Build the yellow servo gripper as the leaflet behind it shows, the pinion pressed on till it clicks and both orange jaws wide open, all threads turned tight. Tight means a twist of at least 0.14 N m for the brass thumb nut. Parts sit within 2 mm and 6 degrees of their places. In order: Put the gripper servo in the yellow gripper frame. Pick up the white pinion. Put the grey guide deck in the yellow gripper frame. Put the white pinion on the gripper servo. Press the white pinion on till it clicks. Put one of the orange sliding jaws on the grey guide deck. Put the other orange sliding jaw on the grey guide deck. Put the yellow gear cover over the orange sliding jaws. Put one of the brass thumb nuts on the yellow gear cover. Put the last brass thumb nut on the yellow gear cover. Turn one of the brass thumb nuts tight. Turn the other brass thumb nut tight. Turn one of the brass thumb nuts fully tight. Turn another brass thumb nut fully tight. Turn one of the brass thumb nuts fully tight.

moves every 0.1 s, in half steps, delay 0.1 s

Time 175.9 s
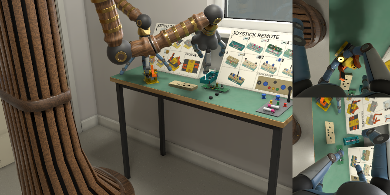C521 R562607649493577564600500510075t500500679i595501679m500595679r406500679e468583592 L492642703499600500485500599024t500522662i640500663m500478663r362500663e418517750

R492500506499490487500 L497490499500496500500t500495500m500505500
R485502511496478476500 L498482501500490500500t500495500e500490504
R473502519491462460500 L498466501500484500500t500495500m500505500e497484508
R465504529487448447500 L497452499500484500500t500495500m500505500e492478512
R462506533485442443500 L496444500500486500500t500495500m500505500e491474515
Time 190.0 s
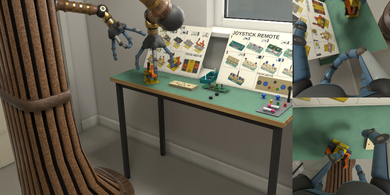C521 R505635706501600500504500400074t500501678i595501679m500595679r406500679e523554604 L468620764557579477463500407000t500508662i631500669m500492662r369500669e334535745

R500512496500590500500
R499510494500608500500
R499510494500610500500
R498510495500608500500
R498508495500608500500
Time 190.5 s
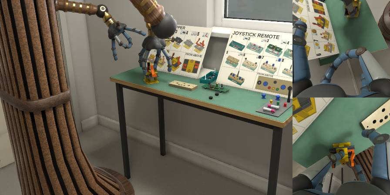C521 R505636707500600500433500425071t500504676i595500679m500595679r406500679e514562602 L468620764557579477463500407000t500508662i631500669m500492662r369500669e334535745

R498508495500608500500
R496508495500608500500
R497508497500608500500
R497508497500608500500e464516508
R498510496500606500500
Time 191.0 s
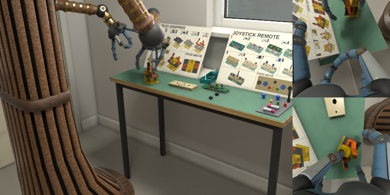C521 R505635706500600500402500519071t500504677i595500679m500595679r406500679e501570602 L468620764557579477463500407000t500508662i631500669m500492662r369500669e334535745

R498510496500604500500
R498510496500604500500
R498510496500604500500
R498506496500590500500
R498496496500550500500
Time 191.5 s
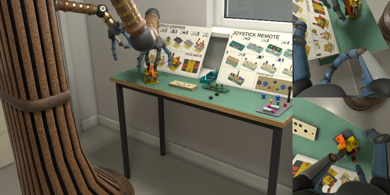C521 R505635706500600500463500593072t500503677i595500679m500595679r406500679e492574603 L468620764557579477463500407000t500508662i631500669m500492662r369500669e334535745

R498488496500516500500
R500488496
hold
hold
hold
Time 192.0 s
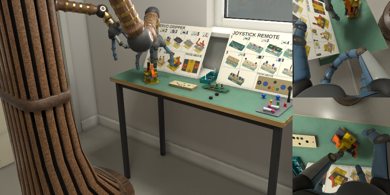C521 R505634706500600500484500599075t500500678i595500679m500595679r406500679e490575603 L468620764557579477463500407000t500508662i631500669m500492662r369500669e334535745

hold
R499500498500456500500
R499500498498412501500e535486504
R501498497500400500500
R501498497500400500500
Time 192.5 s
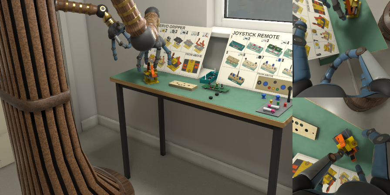C521 R505634706500600500444500583075t500500678i595501679m500595679r406500679e493573603 L468620764557579477463500407000t500508662i631500669m500492662r369500669e334535745

R501498497500398500500
R501498497500396500500
R499498498501396502500e547474503
R499498498501396502500
R503498497500396500500
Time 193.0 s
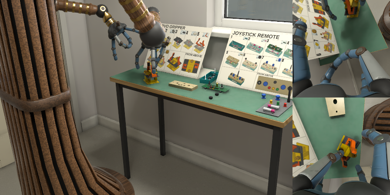C521 R505634706500600500400500497075t500500678i595501679m500595679r406500679e503569602 L468620764557579477463500407000t500508662i631500669m500492662r369500669e334535745

R501498497500396500500
R501496497498396501500
R499498498499394503500
R501498497501394502500
R501498497501396502500
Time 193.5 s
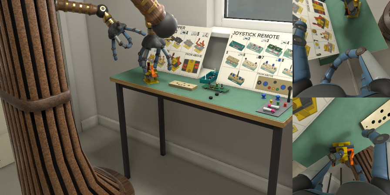C521 R505634706501600499452500412075t500500678i595501679m500595679r406500679e516560603 L468620764557579477463500407000t500508662i631500669m500492662r369500669e334535745

R499500498501406502500
R500510496501446502500
R500518496501494502500
R499512498500550500500
R499512494498592501500
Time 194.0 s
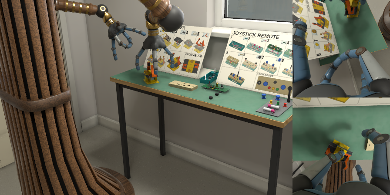C521 R505635707500600500497500400072t500502677i595500679m500595679r406500679e523554604 L468619764557579477463500407000t500508662i631500669m500492662r369500669e334535745

R499510494500606500500
R498510495500608500500
R498510495500608500500
R498510495500608500500
R496508495500608500500
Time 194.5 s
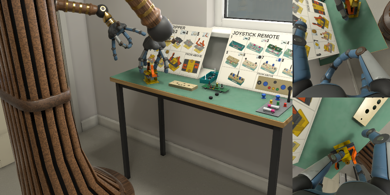C521 R506636706500600500414500449071t500504676i595500679m500595679r406500679e511564602 L468620764557579477463500407000t500508662i631500669m500492662r369500669e334535745

R496508495498608501500
R497510497498608501500e461518507
R497510497499608498500e463516506
R497508497499606498500e461518507
R498510496500604500500e463516506
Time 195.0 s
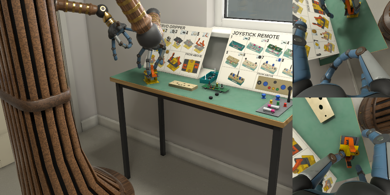C521 R505636706500600500412500547071t500504677i595500679m500595679r406500679e500570602 L468620764557579477463500407000t500508662i631500669m500492662r369500669e334535745

R498510496500604500500e466512507
R498510496500604500500e468510506
R498506496500590500500e475508507
R498496496499550498500
R498488496499516498500
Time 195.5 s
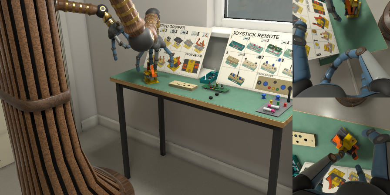C521 R505635706500600500481500598072t500503677i595500679m500595679r406500679e491574603 L468620764557579477463500407000t500508662i631500669m500492662r369500669e334535745

R500488496
hold
hold
hold
R499500498501456502500
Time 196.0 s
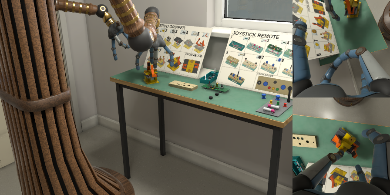C521 R505634706500600500484500599075t500500678i595500679m500595679r406500679e490574603 L468619764557579477463500407000t500508662i631500669m500492662r369500669e334535745

R499500498501412502500
R503498497500400500500
R501498497500400500500
R499498498500398500500e542482501
R501498497500396500500
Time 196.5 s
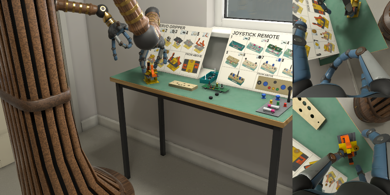C521 R505634706500600500416500555075t500500678i595501679m500595679r406500679e496572602 L468620764557579477463500407000t500508662i631500669m500492662r369500669e334535745

R501498497501396502500
R499498498501396502500
R500498496500396500500
R501498497500396500500
R501498497501396502500e552462507
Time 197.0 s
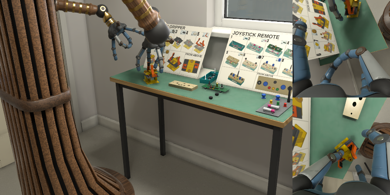C521 R505634706501600500410501457075t500500678i595501679m500595679r406500679e508566602 L468620764557579477463500407000t500508662i631500669m500492662r369500669e334535745

R499498498501394502500
R501496497501394502500
R500496496501396502500
R499500498501406502500
R499512498500446500500
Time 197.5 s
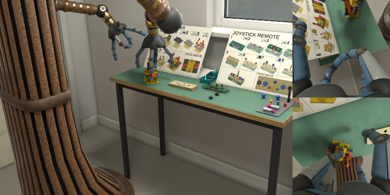C521 R505634706501600500490500401075t500500678i595501679m500595679r406500679e521556603 L468620764557579477463500407000t500508662i631500669m500492662r369500669e334535745

R501518497500494500500
R498512496501550502500
R499510494499592503500
R499510494498606501500
R498510495500608500500
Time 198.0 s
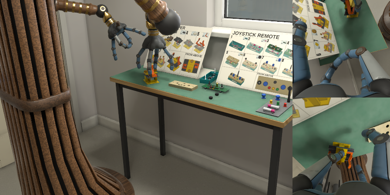C521 R505635707500600500460500409072t500503677i595500679m500595679r406500679e519558603 L468620764557579477463500407000t500508662i631500669m500492662r369500669e334535745

R498510495500608500500
R498510495498608501500
R496510495498608501500
R496510495500608500500
R496510495500608500500
